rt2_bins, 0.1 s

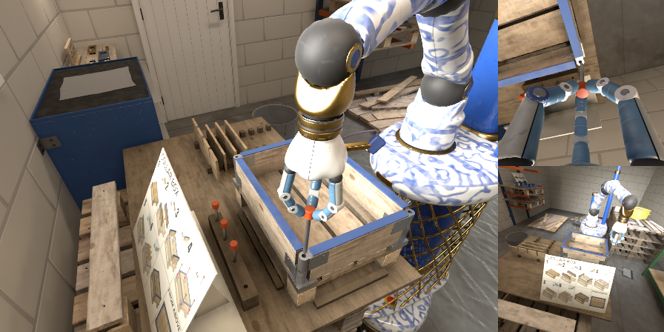R 586 194 472, 0 1 -100, 70 71 1, 14, tips 0 -12 147, 13 8 146, -14 8 147. Base. Camera 798 475 823, -28 -75 -60, -92 38 -4

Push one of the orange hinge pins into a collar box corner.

0 128 127 127 128 128 128 255 128 128 128 128 128 128 128 128 128 128 128 128
